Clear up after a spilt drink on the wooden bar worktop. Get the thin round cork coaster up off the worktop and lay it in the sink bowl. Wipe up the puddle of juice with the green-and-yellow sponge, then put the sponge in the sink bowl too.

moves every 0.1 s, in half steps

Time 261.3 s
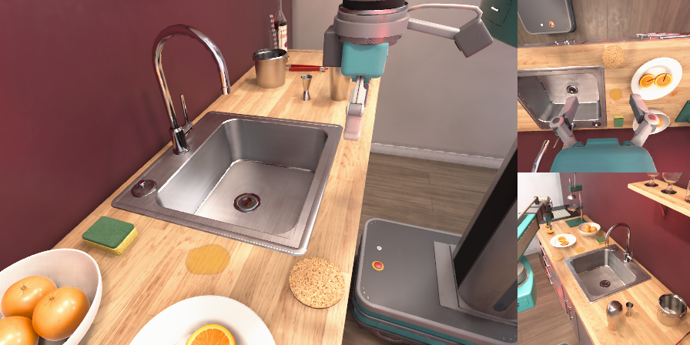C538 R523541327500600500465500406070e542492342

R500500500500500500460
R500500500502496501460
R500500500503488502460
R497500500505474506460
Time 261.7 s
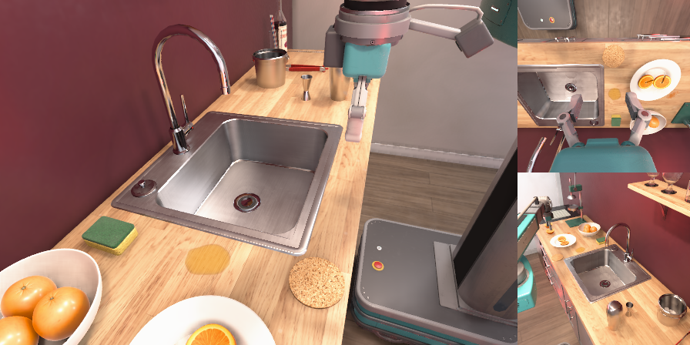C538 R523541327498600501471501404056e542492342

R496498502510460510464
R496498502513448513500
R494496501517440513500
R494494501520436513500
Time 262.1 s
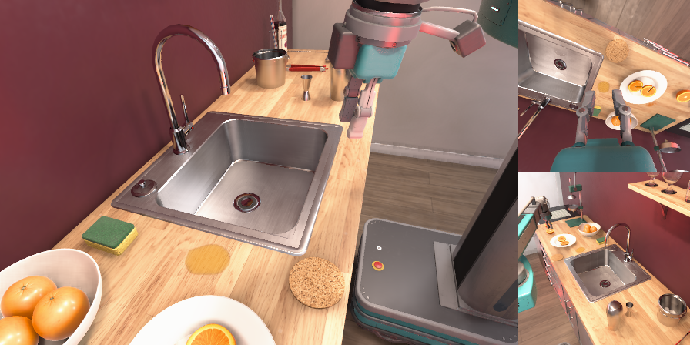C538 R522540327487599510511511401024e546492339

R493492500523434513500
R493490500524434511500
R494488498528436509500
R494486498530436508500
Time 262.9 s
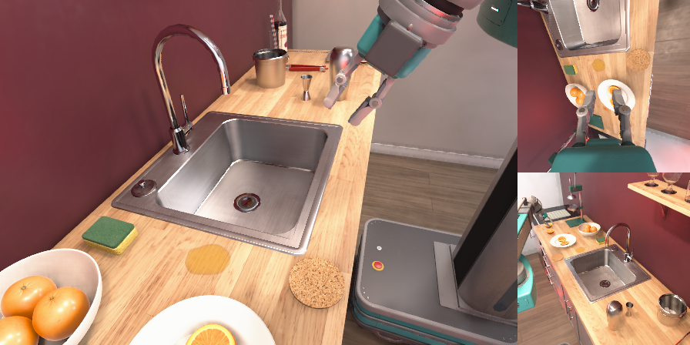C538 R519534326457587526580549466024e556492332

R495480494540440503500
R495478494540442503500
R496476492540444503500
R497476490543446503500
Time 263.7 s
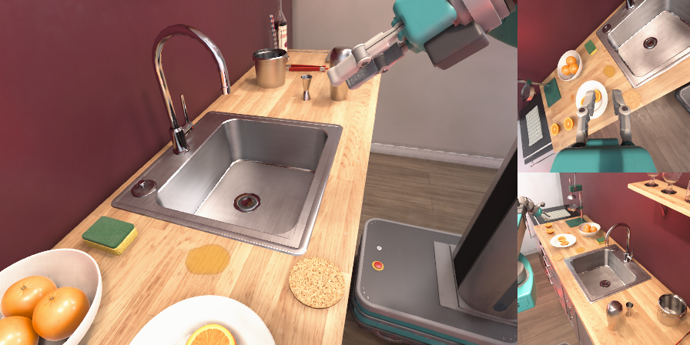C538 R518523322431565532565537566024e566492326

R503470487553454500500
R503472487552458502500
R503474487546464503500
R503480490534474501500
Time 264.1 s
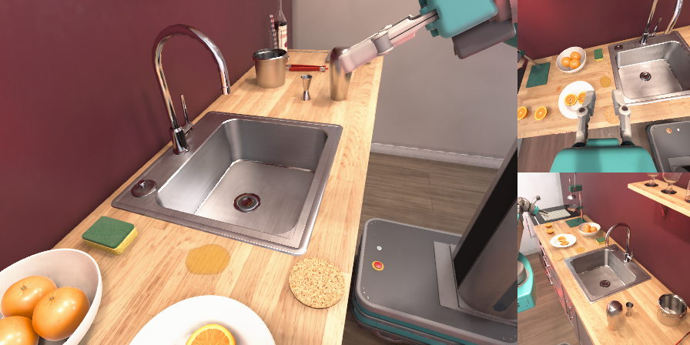C538 R519518319421553531541508591024e571492323

R503486492524484501500
R502492497513492500500
R500496500504496501500
hold
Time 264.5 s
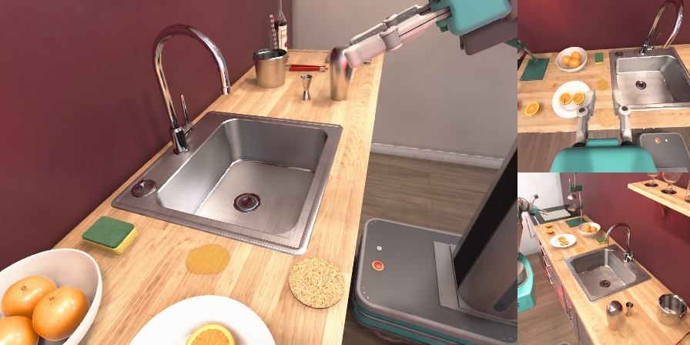C538 R519516318419550531536500593024e573492323

hold
hold
R500502500
R500508500e498508499
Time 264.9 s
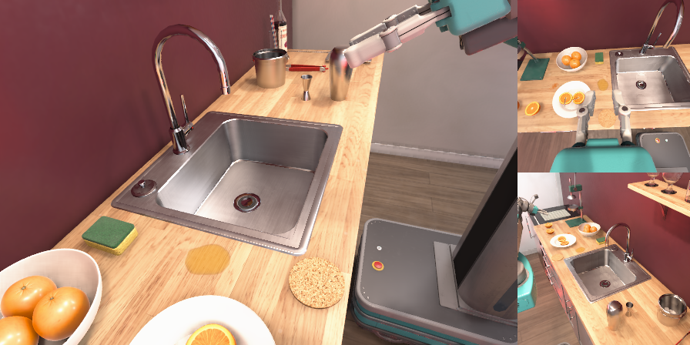C538 R519516318419550531536500593024e572492323

R500516500e498516499
R500522500e498522499
R500528500e498528499
R500536500e498536499
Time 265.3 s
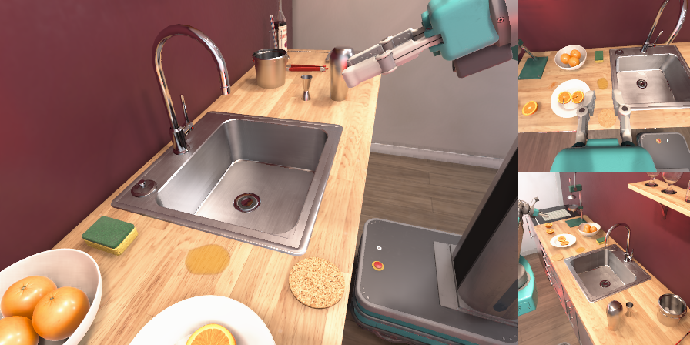C538 R519522318419550531536500593024e573496323

R500542500e498542499
R500548500e497542500
R500554500e497544500
R500556500e496544499
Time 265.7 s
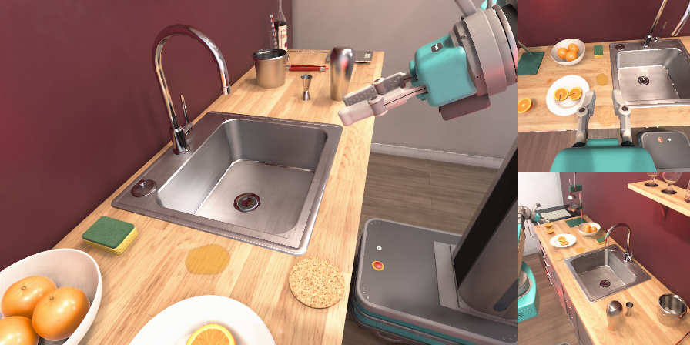C538 R519532318420551531536500593024e572506323

R500554500e497544500
R500550500e498544499
R500550500e498544499
R500550500e498544499
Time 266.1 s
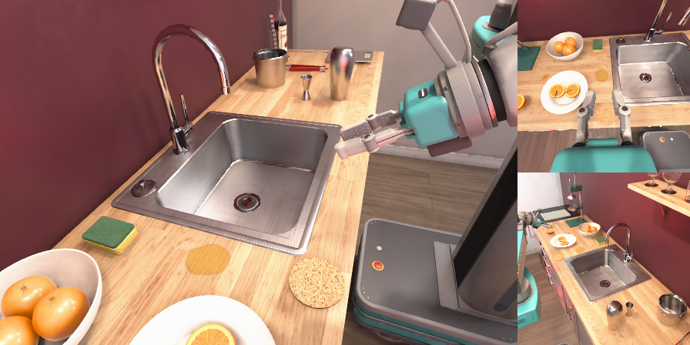C538 R519543318420552531536500593024e572516323

R500550500e498544499
R499548502e500542500
R500550500e498544499
R500550500e498544499
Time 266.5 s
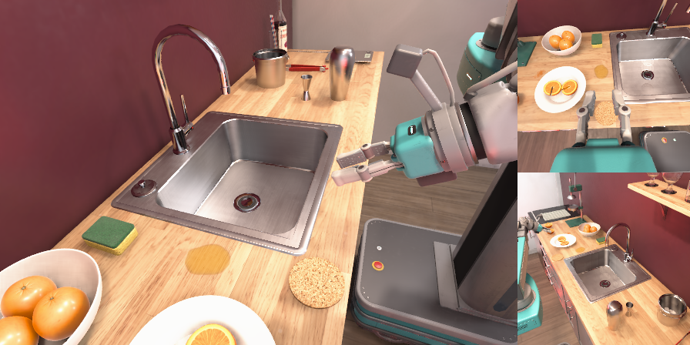C538 R519553318420551531536500593024e572526323

R500550500e498544499
R500550500e498544499
R500552500e498544499
R500552500e498544499
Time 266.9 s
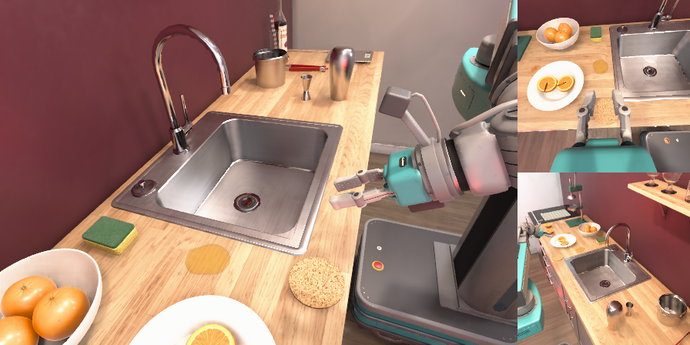C538 R519563318420552531536500593024e572536323

R500552500e498544499
R500548500e500544500
R500548500e500542500
R500552500e500544500
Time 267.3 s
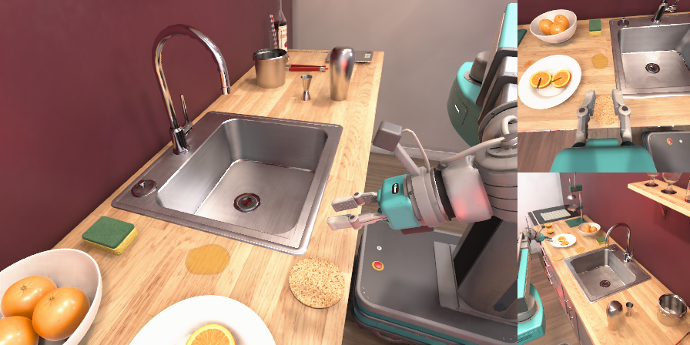C538 R519572318420551531536500593024e572546323

R500552500e500544500
R500550500e500544500
R500550500e500544500
R500552500e500544500
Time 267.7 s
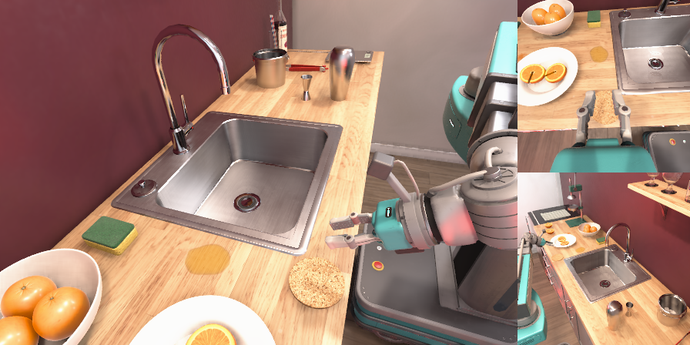C538 R519583318420552531536500593024e572556323

R500550500e500542500
R502548501e500544500
R502550501e500542500
R499550502e497542500
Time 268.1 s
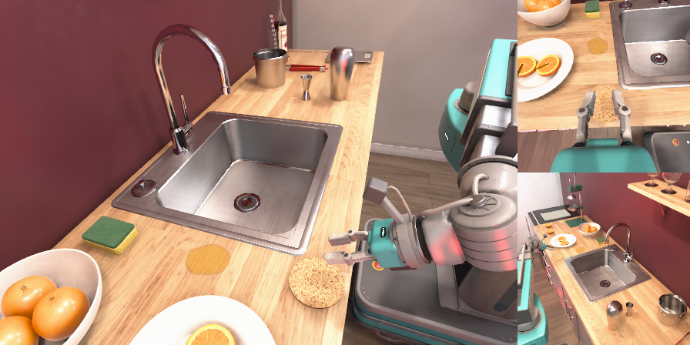C538 R519592318420551531536500593024e572566323

R497550500e498544499
R500548500e498544499
R500542500e501544498
R500536500e502540497
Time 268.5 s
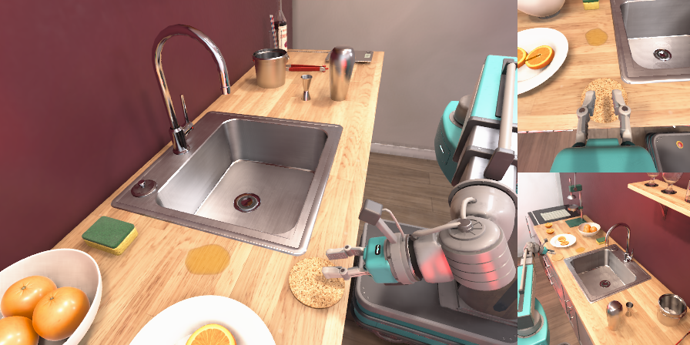C538 R519602318419550531536500593024e572576323

R500528500e501530498
R500518500e501518498
R500508500e500508500
hold
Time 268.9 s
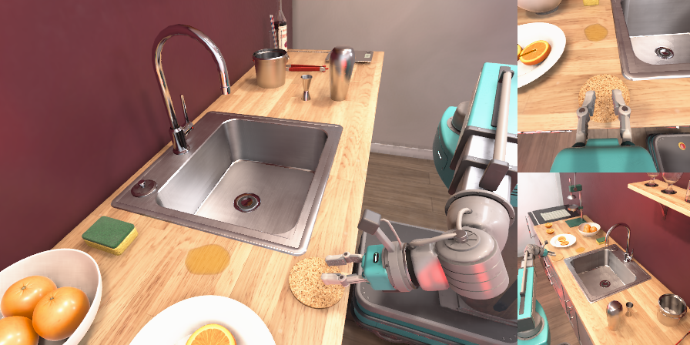C538 R519605318419550531536500593024e572581323

hold
hold
hold
hold
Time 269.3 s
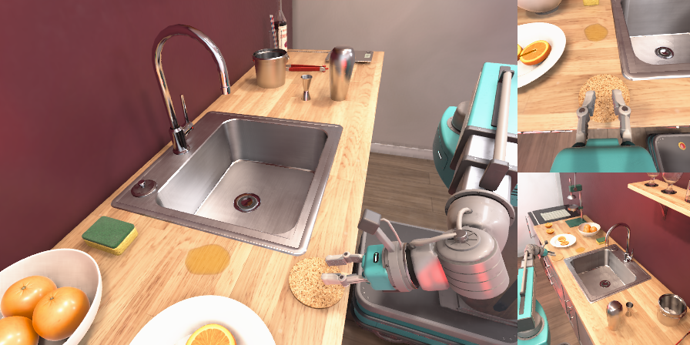C538 R519605318419550531536500593024e572581323

R492500504
R480500507
R463502512500500497500
R448506518
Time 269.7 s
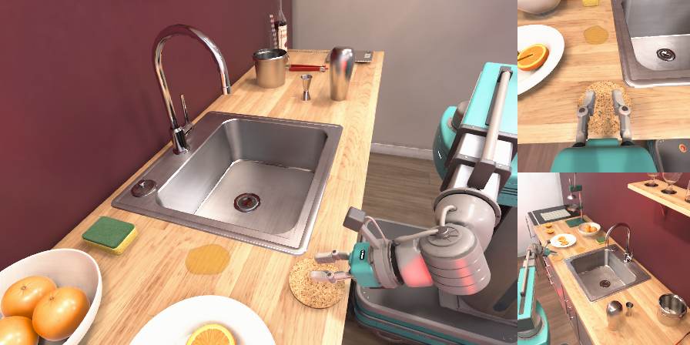C538 R513606320420551531536500593024e568581324

R437512522499500492500
R436520524495500486500
R449526521492500481500
R464528518491500478500
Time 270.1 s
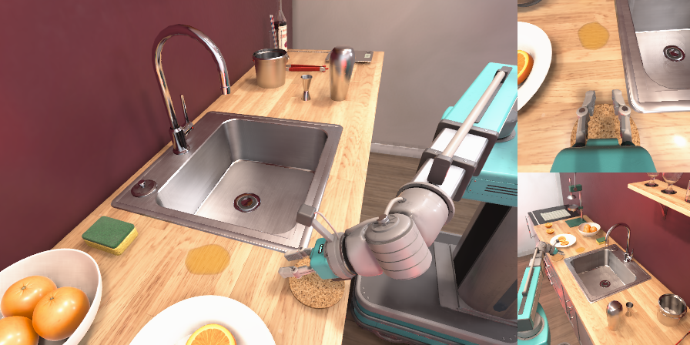C538 R501611325426561529536500593024e555581328

R481526508492500481500
R493522502494500485500
R500512500497500490500
R500506500499500494500
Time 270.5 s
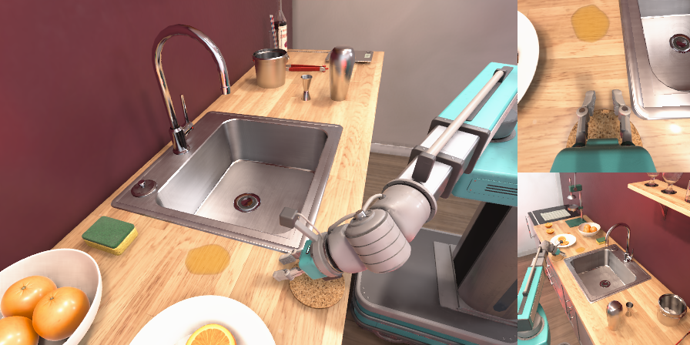C538 R499614326432568526536500593024e549581330

hold
hold
R504504498
R508504496
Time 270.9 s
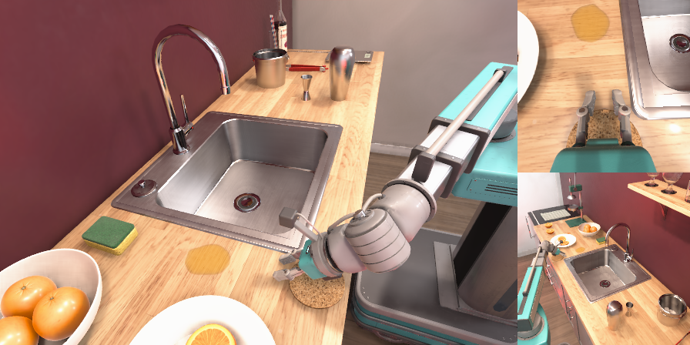C538 R499614326432568526536500593024e549581330

R518504493
R530504488
R539504485
R545504484
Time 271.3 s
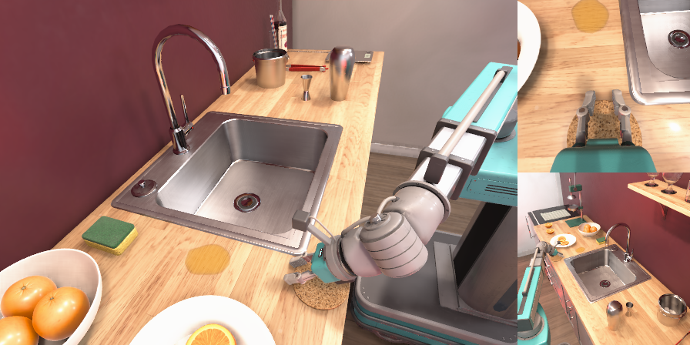C538 R505614324432568526536500593024e554581329

R545504484
R539504485
R527504488
R519504492
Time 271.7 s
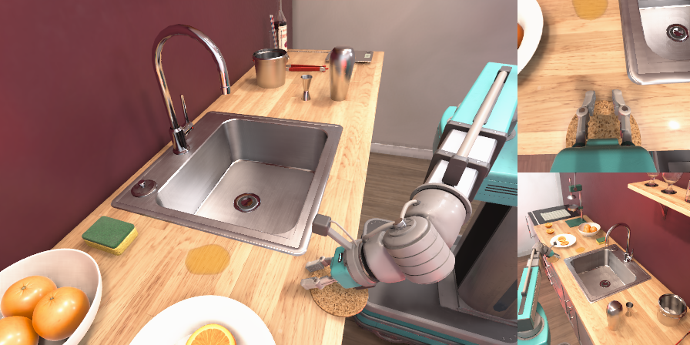C538 R512614321432568526536500593024e560581327

hold
hold
hold
R504498498499502502500
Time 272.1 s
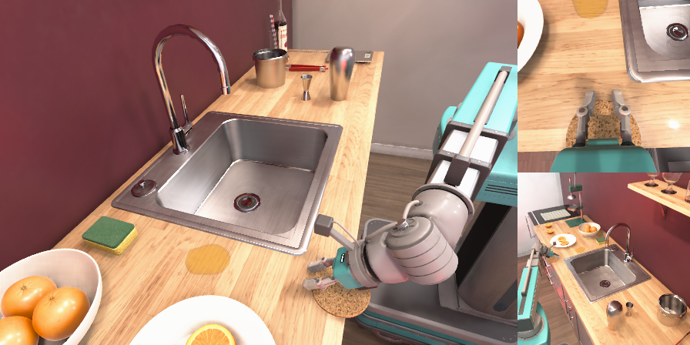C538 R512614321432568526536500593024e561581327

R502492497500504507500
R502480497497508518500
R505468496491516528500
R512458494482522537500
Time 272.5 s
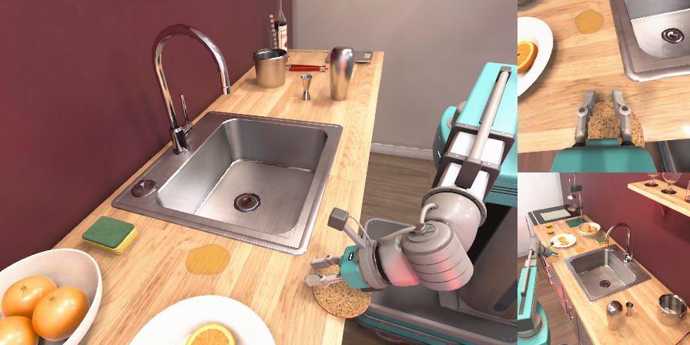C538 R513609320424558530544511589024e564581325

R517452491473526545518
R527452488466528547500
R534454486461528548500
R538454484457526550500
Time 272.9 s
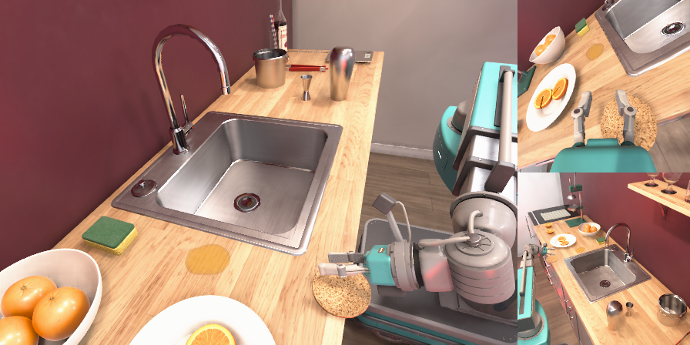C538 R519599317414537534550550571039e573581321

R542454482455522549500
R545456481451518548500
R549456482448514548500
R552456482446512547500
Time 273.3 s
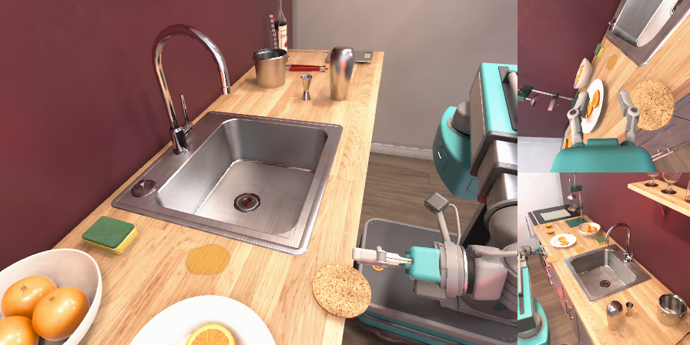C538 R530589313408517536532586540042e584581317

R552458482447510545500
R547464485451506541500
R540470488456502534500
R529478492468500526500
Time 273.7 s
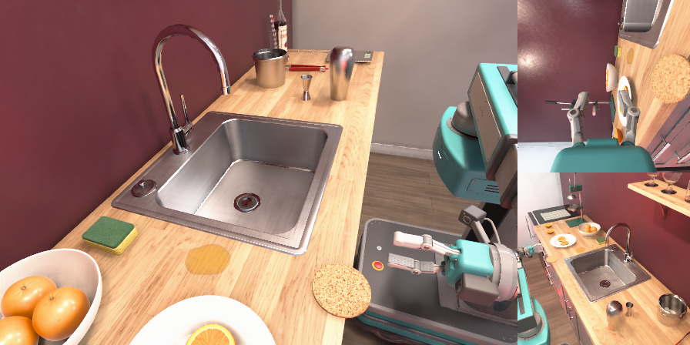C538 R539582310407503536505600506042e594581314

R519484495481500515500
hold
R501498498499500502500
R500500500500500500500
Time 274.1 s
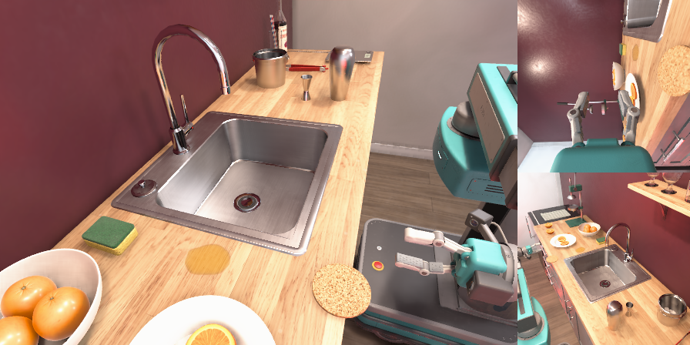C538 R541581309407500536500600500042e596581314

hold
hold
R500506500e498506499
R500518500e498518499
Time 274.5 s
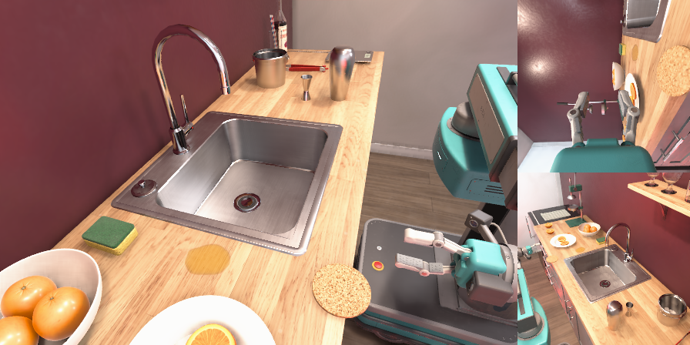C538 R541582309407500536500600500042e596581314

R500534500e498532499
R500546500e498542499
R500554500e498544499
R500556500e498544499
